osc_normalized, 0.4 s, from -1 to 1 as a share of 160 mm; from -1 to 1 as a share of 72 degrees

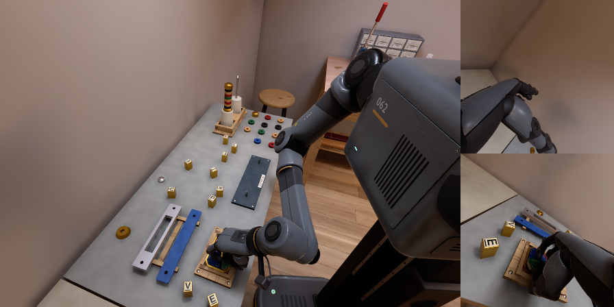R 398 36 888, 8 1 -100, 90 -44 6, 10, tips 17 27 108, 25 63 109, 6 44 69, -13 41 62. L 518 308 1289, 45 -88 -16, -86 -47 19, 96, tips 17 13 122, 29 -106 123, 6 -107 125, -18 -107 121. Base. Camera 405 326 1519, 0 -76 -65, -100 -4 5

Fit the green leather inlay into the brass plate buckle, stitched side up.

[0.003, 0.000, -0.042, 0.000, 0.000, 0.000, 0.84, 0.000, 0.000, 0.000, 0.000, 0.000, 0.000, 0.000, 0.000, 0.000, 0.000, 0.000, 0.000, 0.000, 0.000, 0.000, 0.000, 0.000, 0.000, -1.00, 0.000, 0.000, 0.000, 0.000, 0.000, 0.000, 0.000, 0.000, 0.000, 0.000, 0.000, 0.000, 0.000, 0.000, 0.000]
